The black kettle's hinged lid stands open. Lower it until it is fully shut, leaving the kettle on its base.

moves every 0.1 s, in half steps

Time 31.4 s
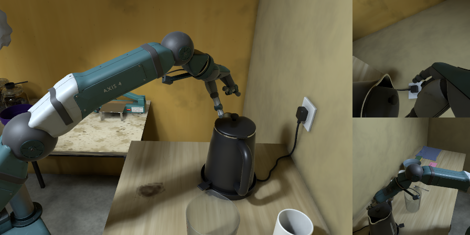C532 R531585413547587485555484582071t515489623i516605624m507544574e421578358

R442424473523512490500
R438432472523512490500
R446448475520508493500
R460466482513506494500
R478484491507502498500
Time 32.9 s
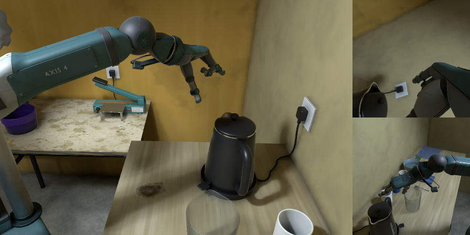C532 R517571408552585496560466573071t515488623i516603625m507544574e399562347

hold
hold
hold
hold
hold
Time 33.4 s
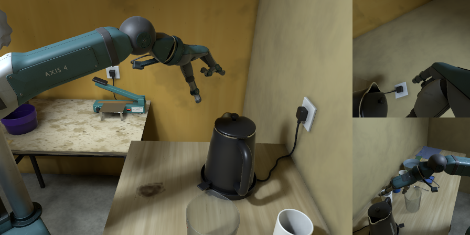C532 R517571408552585496560466573071t515488623i516603625m507544574e399562347

done
